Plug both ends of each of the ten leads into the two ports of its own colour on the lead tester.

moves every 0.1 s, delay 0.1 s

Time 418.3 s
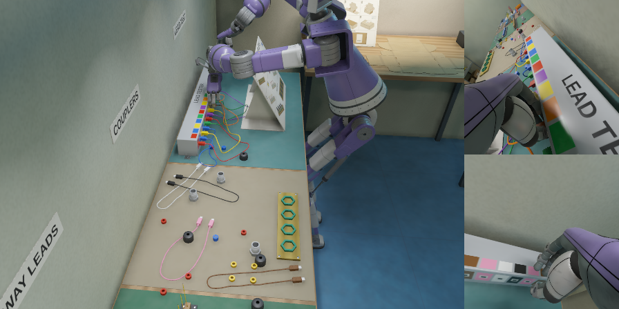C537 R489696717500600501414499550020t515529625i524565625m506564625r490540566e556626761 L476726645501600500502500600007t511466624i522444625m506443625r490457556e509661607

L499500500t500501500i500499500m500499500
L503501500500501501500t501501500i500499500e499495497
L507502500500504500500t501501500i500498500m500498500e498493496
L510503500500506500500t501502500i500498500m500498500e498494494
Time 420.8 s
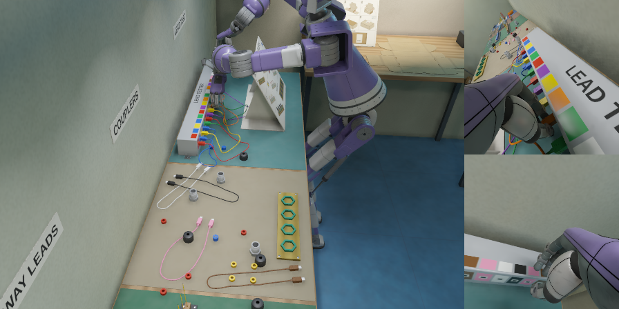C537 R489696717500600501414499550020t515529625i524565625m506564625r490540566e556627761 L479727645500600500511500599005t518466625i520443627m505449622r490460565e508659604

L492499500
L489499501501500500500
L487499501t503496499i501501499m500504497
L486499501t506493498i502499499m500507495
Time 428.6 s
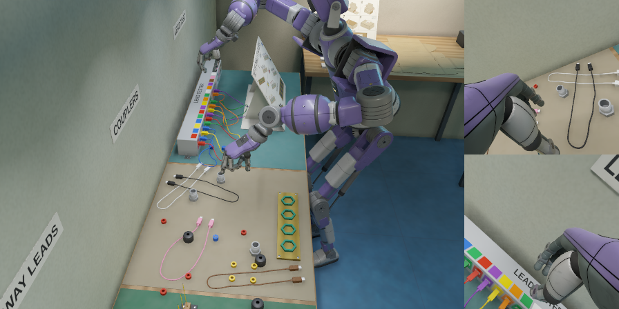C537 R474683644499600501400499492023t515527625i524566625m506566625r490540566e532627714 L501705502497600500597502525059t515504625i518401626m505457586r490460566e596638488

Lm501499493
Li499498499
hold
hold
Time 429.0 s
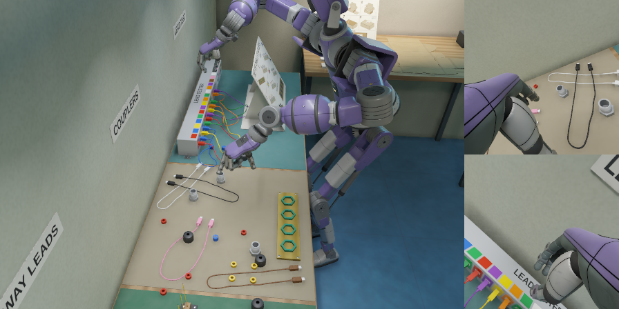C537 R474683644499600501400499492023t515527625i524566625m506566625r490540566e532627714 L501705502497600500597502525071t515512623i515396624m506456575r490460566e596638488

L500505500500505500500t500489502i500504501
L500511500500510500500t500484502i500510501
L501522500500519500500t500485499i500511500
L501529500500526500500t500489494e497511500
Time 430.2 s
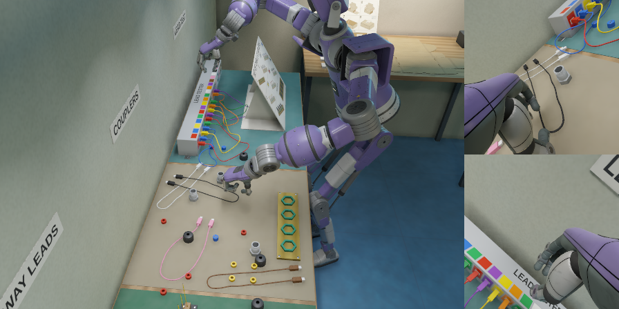C537 R474682644499600501400499492023t515527625i524566625m506566625r490540566e532626714 L502732501498600502592502461014t517474607i517432608m507457575r490460566e589651490

Lt500497500i500504500
Lt499504499i500502499
Lt499500498i501508497m500500498r500500498
Lt500500499i500501500m499500500r500500499
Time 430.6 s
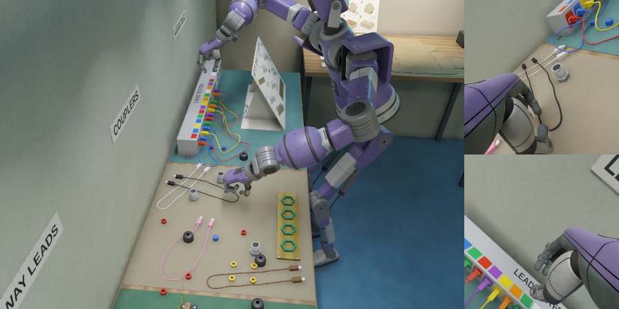C537 R474683644499600501400499492023t515527625i524566625m506566625r490540566e532626714 L502732501498600502592503460010t517472606i518437608m507457574r490460566e590651490

L499500500i500502499
L499499500t501492498i501505498m500500498r500500498
Lt501498501i500498501m500500501r500500501
Lm500500501
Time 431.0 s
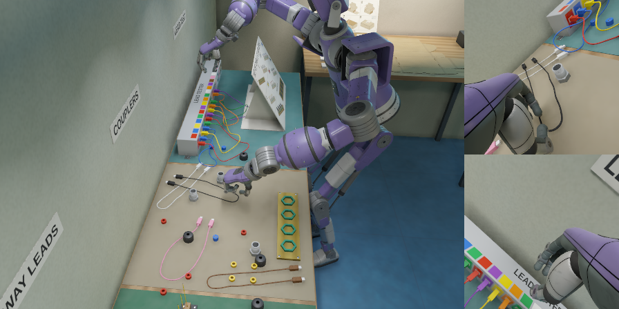C537 R474683644499600501400499492023t515527625i524566625m506566625r490540566e532626714 L502732501498600502592503460003t517467605i519442606m506457573r490460564e589651490

Lt500502501i499495502
hold
L500502500
L501505501
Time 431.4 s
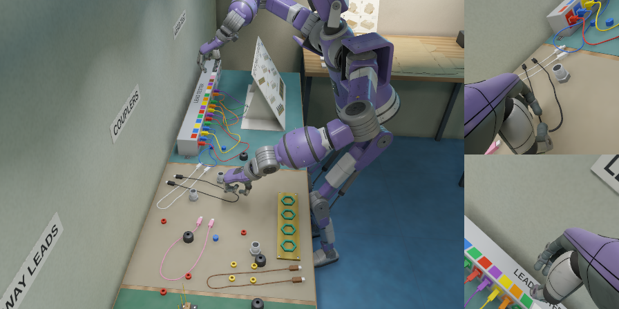C537 R474683644499600501400499492023t515527625i524566625m506566625r490540566e532626714 L502732501498600502592503460006t518468606i518437608m506457575r490460566e589651490

L502510501499500499500
L503516501498500498500
L502518500
L502517500
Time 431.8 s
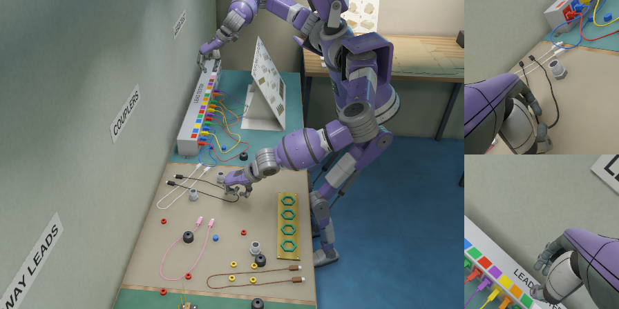C537 R474683644499600501400499492023t515527625i524566625m506566625r490540566e532626714 L502737502500600500592500460006t518468606i518437608m506457575r490460566e588653490

L501512500
L500508500
L500505500
hold
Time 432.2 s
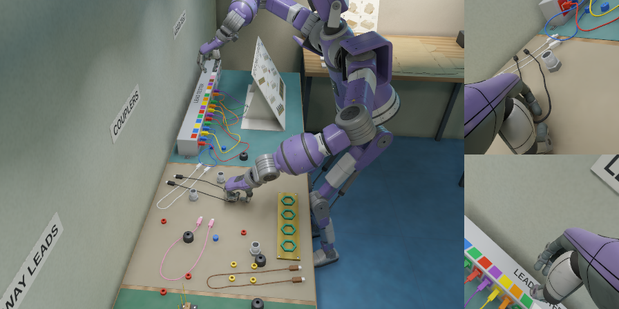C537 R474683644499600501400499492023t515527625i524566625m506566625r490540566e532626714 L503741502500600500592500460006t518468606i518438608m506457575r490460566e587655491

hold
Lt500499500i500501500
Lt500495501i500504501
hold
Lt500496500i501504500
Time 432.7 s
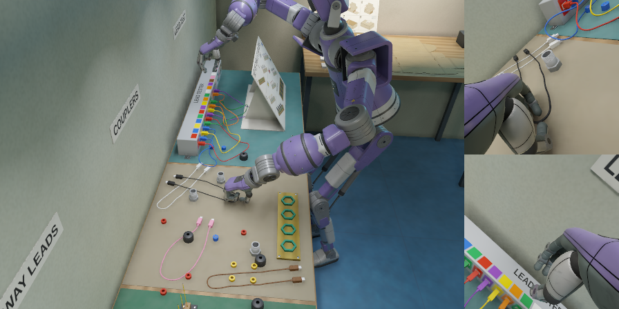C537 R474683644499600501400499492023t515527625i524566625m506566625r490540566e532626714 L502741502499600500592501460001t518465607i518440608m506457574r490460566e587655491

Li501505500
Li501505500
Lt500499500i500505500
Lt500498500i500505500
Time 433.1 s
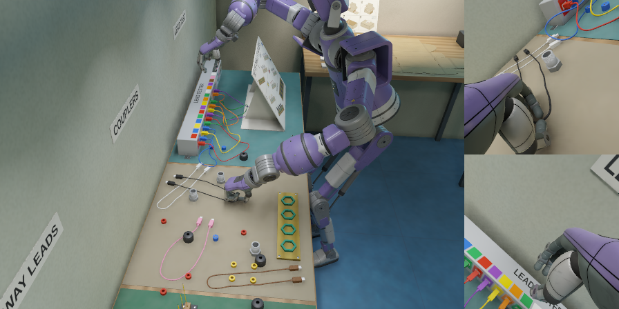C537 R474683644499600501400499492023t515527625i524566625m506566625r490540566e532626714 L502741502499600500592501460000t518463606i519445608m506457574r490460566e587655491

Lt500498500i500505500
Lt500496500
L501502499t500496500
R500495500500497500500 L500500499501500500500t500496500i501504499
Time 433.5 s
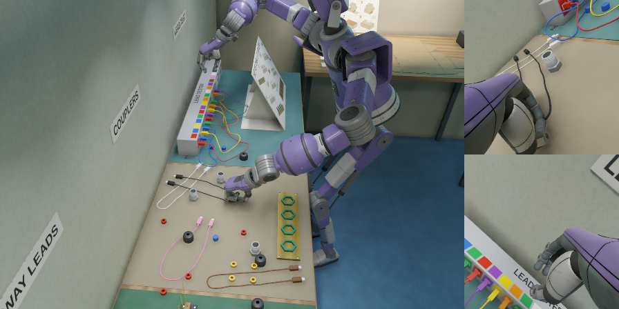C537 R474683644499600501400499492023t515527625i524566625m506566625r490540566e532626714 L502741502499600500592501460000t518461607i519447608m506457574r490460566e587655491

R501488500500493500500 L499498499501499502500t500495500i501505499
R503475500500485500500 L498494499501499502500t500497498i500503498m500500499
R504463500500478500500 L497489501t500495496i501505496m500500497r500500497
R504456501500474500500 L496483502t500494496i501506496
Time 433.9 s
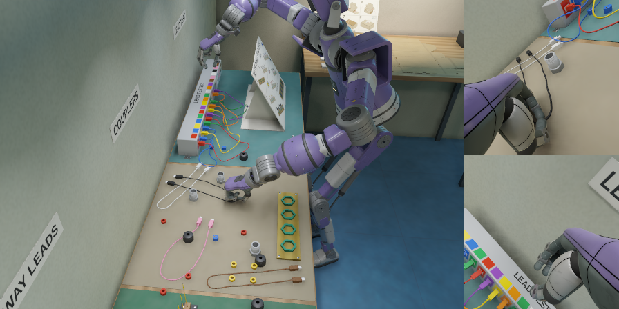C537 R475673644499600501404499473023t515527625i524566625m506566625r490540566e536626717 L502739502497600501592503461000t518460607i519448609m506457573r490460566e588655490

R504456501500474500500e509501507 L495478503m500500497r500500497e500487498
R504465501500479500500 L493473503m500500497r500500497e499485498
R503476501500485500500 L491468504m500500497r500500497e500485499
R501487500500492500500 L489463504m500500497e499485499
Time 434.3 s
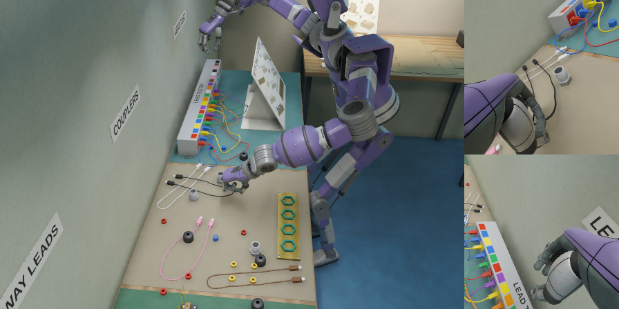C537 R477659644499600500416499446023t515527625i524566625m506566625r490540566e539625719 L499728503497600501592503461000t518460607i519448609m506457569r490460561e588650490

L486458506m500500497r500500497e497484500
L484457507m500500497e494485501
L481453508r500499498e489482503
L480456509500500499500m500499498e486483505
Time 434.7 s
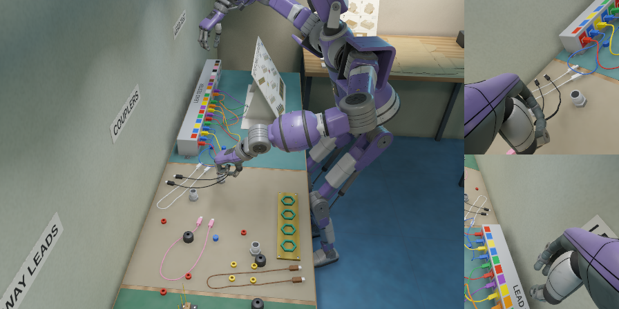C537 R477657644499600500418499443023t515527625i524566625m506566625r490540566e539625719 L493711506497600501592503461000t518460607i519448609m506457566r490459558e586643490

L477455511r500499499
L476457511r500499499
L475458511
L474456512
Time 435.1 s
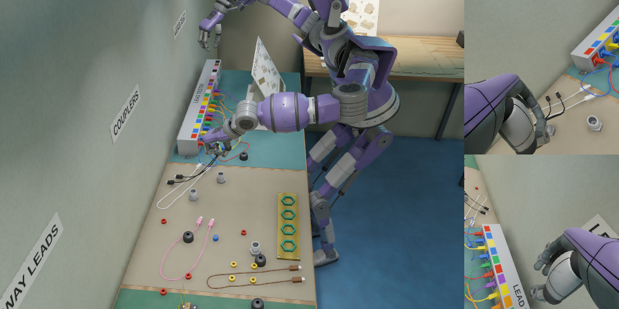C537 R477658644499600501417499444023t515527625i524566625m506566625r490540566e539624719 L483693510498600501592502461000t518460607i519448609m506456565r490458557e578637493

L474458513500501500500e475482513
L476460516500502500500e476480516
L479460519500503500500
L485464523500505500500
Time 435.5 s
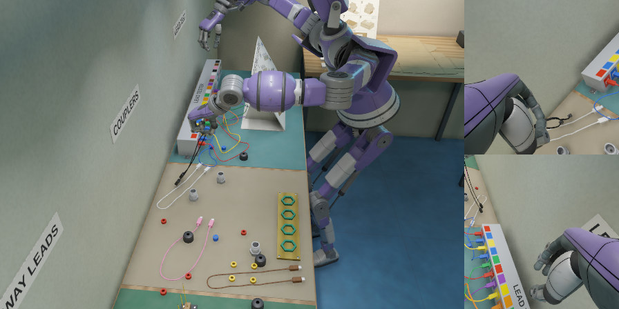C537 R477658644499600500417499444023t515527625i524566625m506566625r490540566e539625719 L473676516498600502591502459000t518460608i519448609m506456565r490458557e568629499

L490467527500507501500
L497473532500509500500
L503477536500511500500
L509482542500514500500
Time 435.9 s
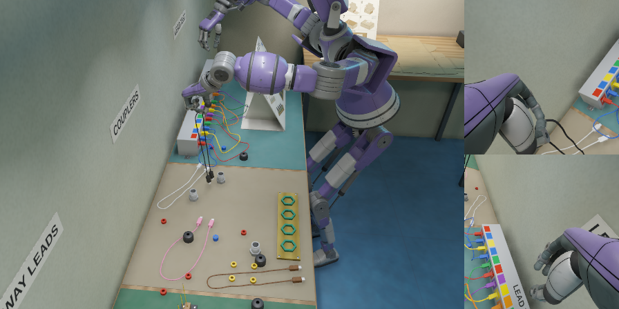C537 R477657644499600500417499444023t515527625i524566625m506566625r490540566e539625719 L471664529498600502585502448000t518460608i519448609m506456565r490458557e564625504

L514486545500516500500e498493504
L519490551500519500500e498492504
L523495553500520500500e499494503
L526497556500521500500e496497504
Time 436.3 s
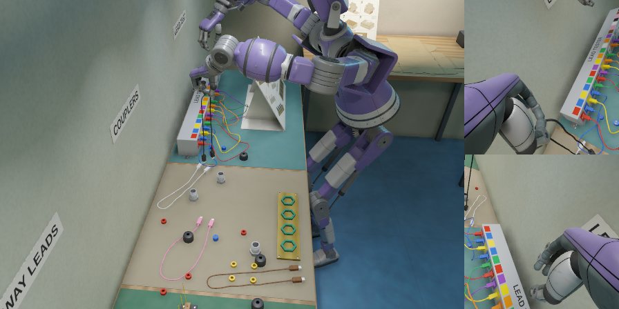C537 R477657644499600500417499444023t515527625i524566625m506566625r490540566e539625719 L479659549498600502569502428000t518460608i519448609m506456565r490458557e563622505

L527499555501520499500e494499505
L527499554501520499500e491497508
L526500554500521500500
L526500555500521500500
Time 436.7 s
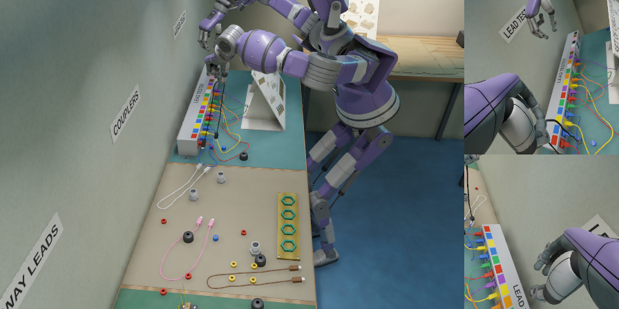C537 R477657644499600501417499444023t515527625i524566625m506566625r490540566e539625719 L490659571499600502546502411000t518460608i519448609m506456565r490458557e560621508

L527499556501521499500
L525499552501519499500e483497518
L523499548501518500500e484497518
L521499542500516500500e485495519
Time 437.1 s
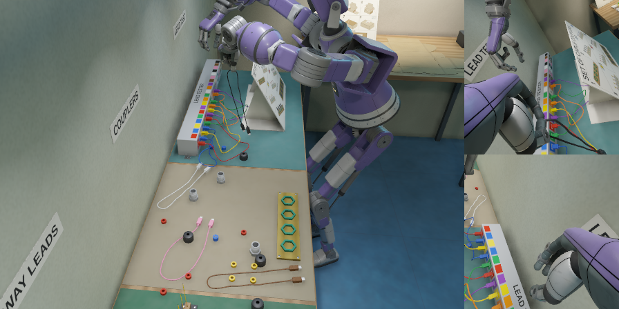C537 R477657644499600501417499444023t515527625i524566625m506566625r490540566e539625719 L500659593500600502520502402000t518460608i519448609m506456565r490458557e553620515

L519499537500514500500
L514500530500511500500
L511500523501509500500
L508500517501506499500
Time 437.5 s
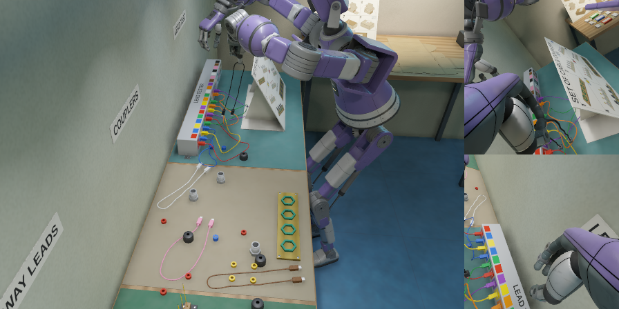C537 R477657644499600501417499444023t515527625i524566625m506566625r490540566e539625719 L507659606500600502503502400000t518460608i519448609m506456565r490458557e548620522

L506499511500504499500
L503499506500502500500
hold
L500500500
